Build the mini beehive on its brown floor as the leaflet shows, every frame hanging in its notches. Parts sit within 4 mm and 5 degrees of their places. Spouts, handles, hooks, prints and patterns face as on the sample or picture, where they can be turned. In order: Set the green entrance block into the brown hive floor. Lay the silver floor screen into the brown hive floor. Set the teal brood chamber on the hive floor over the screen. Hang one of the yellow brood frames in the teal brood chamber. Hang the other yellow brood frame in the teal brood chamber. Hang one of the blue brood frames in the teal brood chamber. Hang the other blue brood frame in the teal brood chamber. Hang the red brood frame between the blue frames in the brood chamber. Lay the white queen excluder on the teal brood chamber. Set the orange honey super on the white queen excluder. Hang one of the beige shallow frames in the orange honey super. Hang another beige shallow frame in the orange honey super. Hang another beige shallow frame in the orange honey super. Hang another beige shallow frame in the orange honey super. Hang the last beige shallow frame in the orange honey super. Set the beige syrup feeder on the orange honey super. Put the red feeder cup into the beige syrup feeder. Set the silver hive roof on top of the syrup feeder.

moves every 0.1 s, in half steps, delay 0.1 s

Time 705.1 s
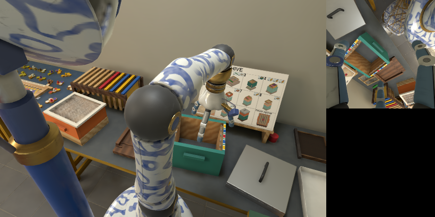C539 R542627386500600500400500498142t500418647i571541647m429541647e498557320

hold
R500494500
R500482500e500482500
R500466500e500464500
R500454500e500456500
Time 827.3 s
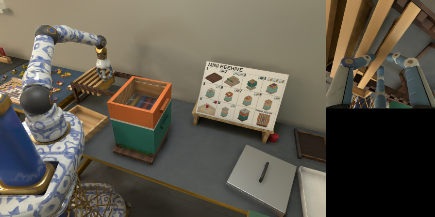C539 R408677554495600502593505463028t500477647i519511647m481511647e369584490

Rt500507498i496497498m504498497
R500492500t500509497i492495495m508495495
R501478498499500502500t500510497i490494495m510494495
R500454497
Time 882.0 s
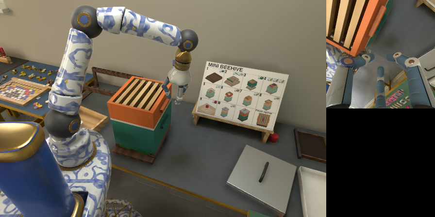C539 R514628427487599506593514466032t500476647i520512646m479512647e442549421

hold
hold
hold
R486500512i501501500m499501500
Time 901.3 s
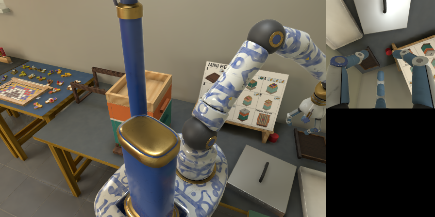C539 R650654415503598519464483592062t500461647i534520647m467520647e576554398

R524532528507464498500
R523534530507464498500
R523534530507464498500
R521534529507464500500
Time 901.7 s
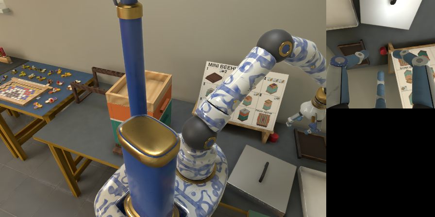C539 R655661422498597524441479578062t500461647i534520647m467520647e585561398

R521536529507464500500
R520536530507464500500
R520536530507464500500
R518536532506464502500
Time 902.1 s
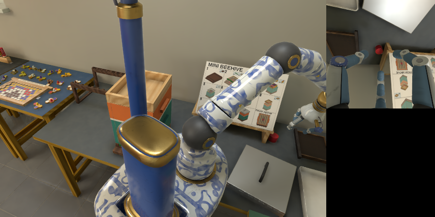C539 R658668427491596527424476560062t500461647i534520647m467520647e592568398

R518540532506464502500
R521552541504468501500
R522566550504476501500
R519578555503488500500
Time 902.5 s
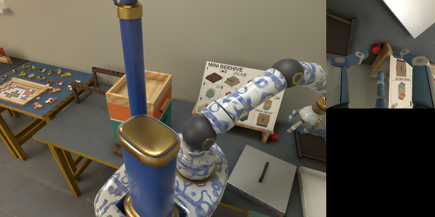C539 R663678435482595527412473539062t500461647i534520647m467520647e601582400

R513582555e521586531
R505574549501500498500e511574529
R501564541e506562522
R499558534
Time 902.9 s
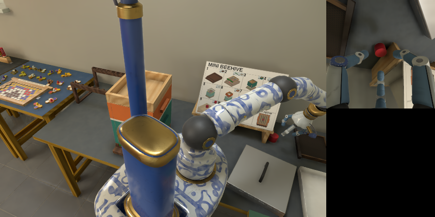C539 R665694446481595526410472535062t500461647i534520647m467520647e606601406

R496556532
R493552525
R495540516
R497522508
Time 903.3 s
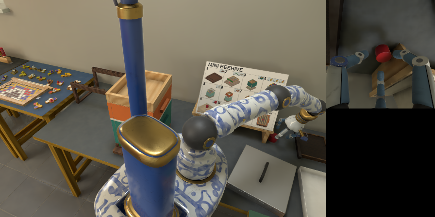C539 R664706452481595527410472535062t500461647i534520647m467520647e607613409

hold
hold
hold
hold
R498508506
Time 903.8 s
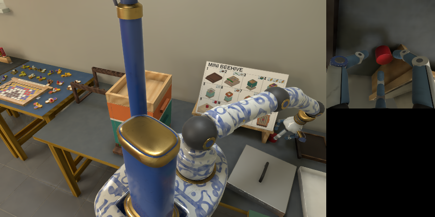C539 R664707453482595527410473535062t500461647i534520647m467520647e607615409

R493518512502502501500
R492524514
R494522511
R494520505
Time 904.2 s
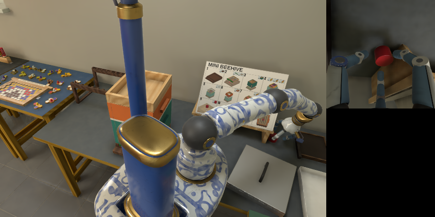C539 R663711455481594528411472536062t500461647i534520647m467520647e606618410

R493518502
R496512502
R496508502
hold
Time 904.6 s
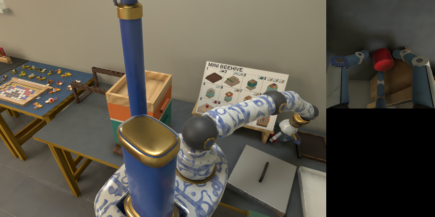C539 R662714456481594528411472536062t500461647i534520647m467520647e606620410

hold
hold
Rt500506500i495497500m505497500
R500500500t500511500i490494500m510494500
Rt500512500i490494500m510494500
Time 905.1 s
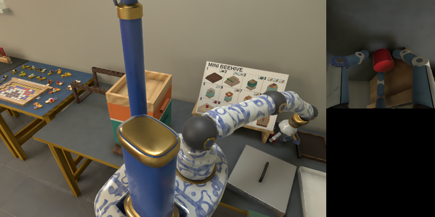C539 R662715456481594528411472536057t500464647i532519647m468519647e606620410

Rt500512500i490494500m511494500
Rt500500499i497499498m503499498
Rt500501498i493497497m508497496
Rt500504497i489495495m512494495
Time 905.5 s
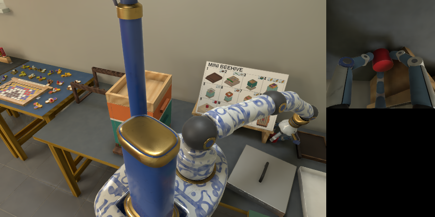C539 R662715456481594528411472536044t500473647i528515648m472515648e606620410

Rm511495496
hold
hold
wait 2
R504492495498500499500
